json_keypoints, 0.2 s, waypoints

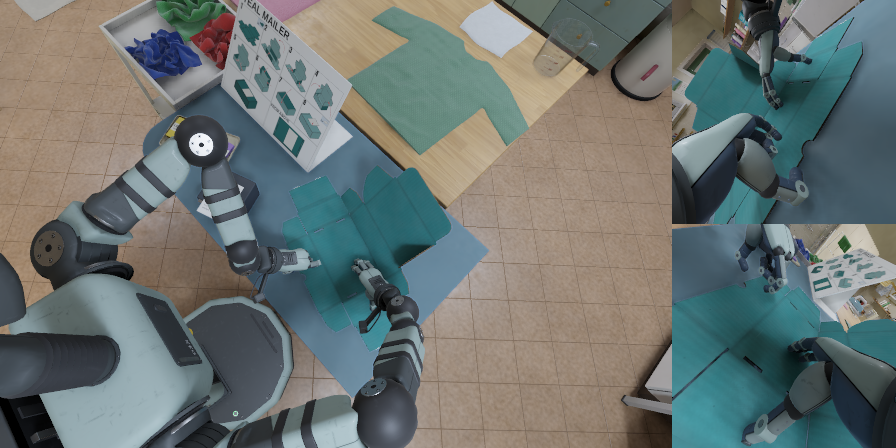R 506 -133 866, -7 3 -100, 26 96 1, 81, tips 13 -21 98, 18 98 99, 4 109 99, -10 99 97. L 406 3 874, 16 -7 -98, -89 43 -18, 29, tips 13 -10 91, 13 -68 91, 5 -36 62, -9 -34 56. Base. Camera 309 -179 1814, 25 23 -94, 79 -61 6
{"right": {"points": [515.0, -136.6, 985.9, 492.8, -181.1, 865.7, 519.2, -84.1, 867.0], "thumb": [12.9, -20.8, 97.8], "index": [17.6, 97.6, 99.1], "middle": [3.7, 109.0, 98.5], "ring": [-10.3, 98.9, 97.2]}, "left": {"points": [386.0, 10.7, 991.9, 383.7, 13.3, 869.4, 427.4, -7.7, 878.1], "thumb": [13.2, -10.4, 90.6], "index": [13.0, -68.1, 91.3], "middle": [4.9, -36.4, 62.3], "ring": [-8.7, -33.5, 55.7]}, "base": [0.0, 0.0, 0.000]}

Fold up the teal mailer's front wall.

{"right": {"points": [514.4, -135.3, 968.8, 488.3, -182.9, 850.5, 514.6, -85.8, 848.4], "thumb": [14.4, -18.7, 98.9], "index": [17.6, 98.2, 98.5], "middle": [2.7, 105.0, 101.5], "ring": [-10.5, 98.8, 97.4]}, "left": {"points": [387.9, 10.4, 991.5, 385.4, 13.0, 869.0, 429.0, -7.9, 877.6], "thumb": [12.8, -11.0, 91.0], "index": [13.0, -68.5, 91.4], "middle": [4.8, -36.4, 62.8], "ring": [-8.7, -33.5, 55.8]}, "base": [0.0, -0.1, 0.000]}
